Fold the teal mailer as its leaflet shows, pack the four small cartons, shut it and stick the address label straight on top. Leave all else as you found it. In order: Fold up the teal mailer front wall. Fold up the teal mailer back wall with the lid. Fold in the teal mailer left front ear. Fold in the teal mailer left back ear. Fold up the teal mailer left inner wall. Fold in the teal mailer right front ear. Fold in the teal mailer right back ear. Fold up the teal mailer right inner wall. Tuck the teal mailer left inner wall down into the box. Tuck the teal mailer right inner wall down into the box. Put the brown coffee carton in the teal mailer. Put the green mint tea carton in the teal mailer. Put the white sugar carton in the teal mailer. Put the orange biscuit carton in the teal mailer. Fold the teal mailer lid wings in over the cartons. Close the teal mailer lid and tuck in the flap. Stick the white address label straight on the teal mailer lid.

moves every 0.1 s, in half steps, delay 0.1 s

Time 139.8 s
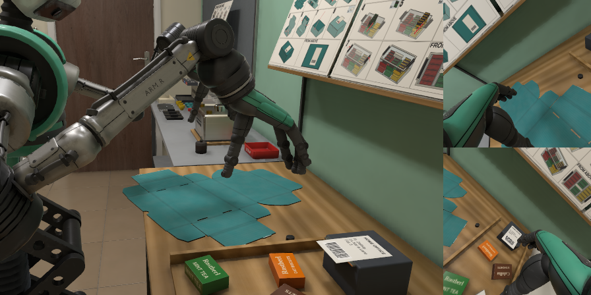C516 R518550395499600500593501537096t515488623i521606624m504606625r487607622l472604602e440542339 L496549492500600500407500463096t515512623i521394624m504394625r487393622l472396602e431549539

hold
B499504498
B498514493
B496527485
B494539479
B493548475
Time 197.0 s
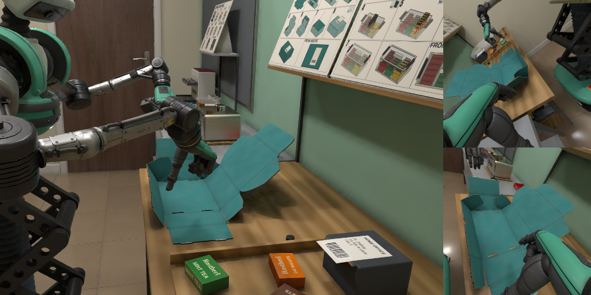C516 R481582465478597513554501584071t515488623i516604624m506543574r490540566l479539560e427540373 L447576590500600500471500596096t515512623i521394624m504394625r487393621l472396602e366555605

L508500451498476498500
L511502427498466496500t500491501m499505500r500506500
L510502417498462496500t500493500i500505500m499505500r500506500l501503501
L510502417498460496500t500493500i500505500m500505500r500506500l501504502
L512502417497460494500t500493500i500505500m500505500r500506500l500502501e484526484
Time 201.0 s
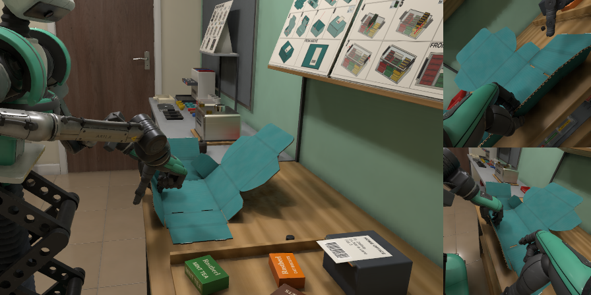C516 R462588458471593522553497585071t515488623i516604624m506543574r490540566l479539559e414523364 L457606506512599503401512496000t515461624i521445625m504448625r487450621l472449609e376586569

R446518478507498507500 L514504504496500516500t503473487i499514494m501510495r500501500l500501500
R458514483507498507500 L508506503497500508500
R477506491 L504506502
Lr500501500
R502500500
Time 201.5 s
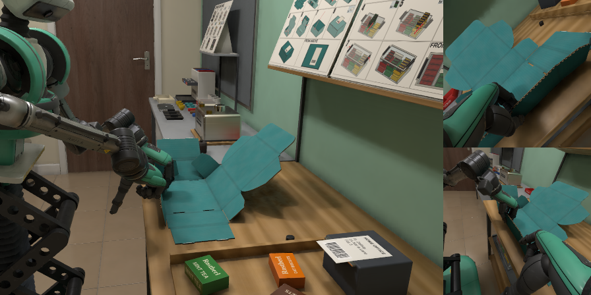C516 R451591453466590527552495585071t515488623i516604624m506543574r490540566l479539559e409511363 L459605507503600500400503496000t516460623i521446624m504449625r487451622l472450609e380586567

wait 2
Lt502474487r501504498
hold
R504514500
R506538501
R506556501
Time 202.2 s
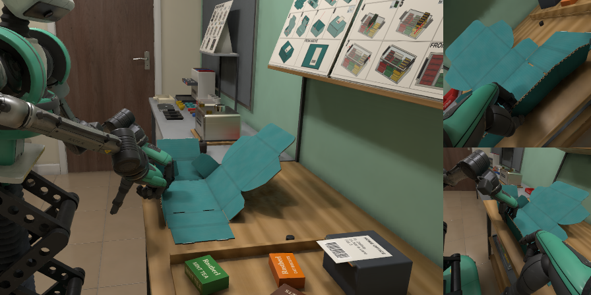C516 R451592454466590526552495585071t515488623i516604624m506543574r490540566l479539559e409512363 L459605507503600500400503496000t516460623i521446624m504449625r487452621l472450609e380586567

R504560500
R518542500
R541514497
R556496501
R561490511
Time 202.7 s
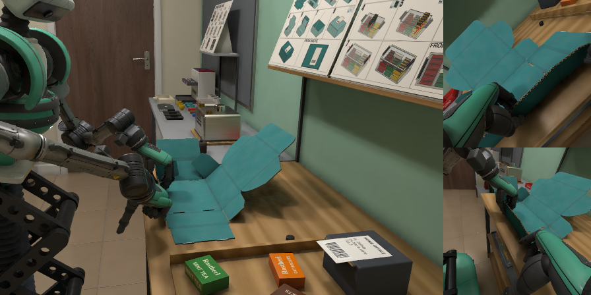C516 R456603453466590527552495585071t515488623i516604624m506543574r490540566l479539559e413523363 L459605507503600500400503496000t516460623i521446624m504449625r487452621l472450609e380586567

R555492525i500502499
R550492536i499503499
R539494547
R528496556i499506498e535548528
R513498560
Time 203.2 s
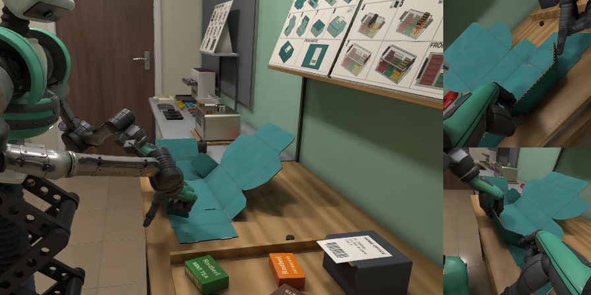C516 R469601460466590526552495585070t515488623i515603625m506543574r490540566l479539559e419537368 L459605507503600500400503496000t516459623i521446625m504449625r487453621l472450609e380586567

R499498562i500505498 Lt501475488r501503498
R483500558
R469500555
R471500539
R484500518
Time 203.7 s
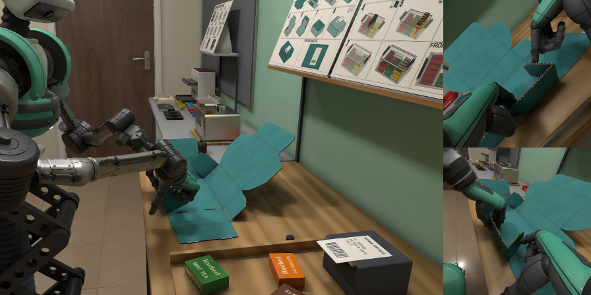C516 R467601475466590526552495585072t515488623i515606623m506543574r490540566l479539559e425545373 L459605507503600500400503496000t516460623i521446625m504449625r488453621l472450609e380586567

R505488489
R521472458498500502500
R537466440498502502500i501502499
R548476433498504502500
R554486434498504502500i501500500
